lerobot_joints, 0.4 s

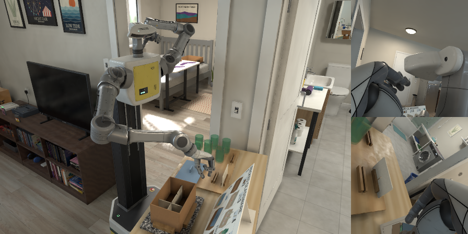R joints 49 56 -64 101 54 -38 -1, 704 -210 158, 26 -8 -96, 53 84 7, 6, tips 16 35 135, 17 67 135, 7 47 80, -11 43 71. L joints 54 120 74 139 -43 71 -53, 52 91 679, 36 -80 -48, -88 -11 -47, 104, tips 9 10 133, 25 -112 135, 6 -113 135, -11 -113 131. Torso joints 922. Camera 1196 -1059 904, -57 71 -41, 78 63 0
{"right_j1.pos": 49.0, "right_j2.pos": 55.6, "right_j3.pos": -63.5, "right_j4.pos": 101.0, "right_j5.pos": 54.1, "right_j6.pos": -38.2, "right_j7.pos": -0.6, "right_grip.pos": 6, "right_thumb_x.pos": 15.9, "right_thumb_y.pos": 34.8, "right_thumb_z.pos": 134.6, "right_index_x.pos": 16.6, "right_index_y.pos": 66.6, "right_index_z.pos": 135.2, "right_middle_x.pos": 6.7, "right_middle_y.pos": 47.1, "right_middle_z.pos": 80.0, "right_ring_x.pos": -10.8, "right_ring_y.pos": 43.3, "right_ring_z.pos": 71.3, "left_j1.pos": 53.7, "left_j2.pos": 120.0, "left_j3.pos": 74.0, "left_j4.pos": 138.7, "left_j5.pos": -43.2, "left_j6.pos": 71.3, "left_j7.pos": -52.6, "left_grip.pos": 100, "left_thumb_x.pos": 8.8, "left_thumb_y.pos": 10.0, "left_thumb_z.pos": 133.1, "left_index_x.pos": 24.9, "left_index_y.pos": -112.4, "left_index_z.pos": 134.9, "left_middle_x.pos": 6.5, "left_middle_y.pos": -112.6, "left_middle_z.pos": 135.3, "left_ring_x.pos": -11.4, "left_ring_y.pos": -113.2, "left_ring_z.pos": 131.3, "t1.pos": 922.0}

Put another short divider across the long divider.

{"right_j1.pos": 44.5, "right_j2.pos": 40.5, "right_j3.pos": -58.9, "right_j4.pos": 100.1, "right_j5.pos": 22.9, "right_j6.pos": -56.2, "right_j7.pos": 26.4, "right_grip.pos": 6, "right_thumb_x.pos": 16.0, "right_thumb_y.pos": 34.4, "right_thumb_z.pos": 134.1, "right_index_x.pos": 16.4, "right_index_y.pos": 66.4, "right_index_z.pos": 135.2, "right_middle_x.pos": 6.6, "right_middle_y.pos": 47.2, "right_middle_z.pos": 80.2, "right_ring_x.pos": -10.8, "right_ring_y.pos": 43.3, "right_ring_z.pos": 71.4, "left_j1.pos": 53.8, "left_j2.pos": 119.9, "left_j3.pos": 74.0, "left_j4.pos": 138.7, "left_j5.pos": -43.3, "left_j6.pos": 71.3, "left_j7.pos": -52.5, "left_grip.pos": 100, "left_thumb_x.pos": 8.8, "left_thumb_y.pos": 9.9, "left_thumb_z.pos": 133.1, "left_index_x.pos": 24.9, "left_index_y.pos": -112.5, "left_index_z.pos": 134.8, "left_middle_x.pos": 6.5, "left_middle_y.pos": -112.5, "left_middle_z.pos": 135.3, "left_ring_x.pos": -11.4, "left_ring_y.pos": -113.2, "left_ring_z.pos": 131.3, "t1.pos": 922.0}
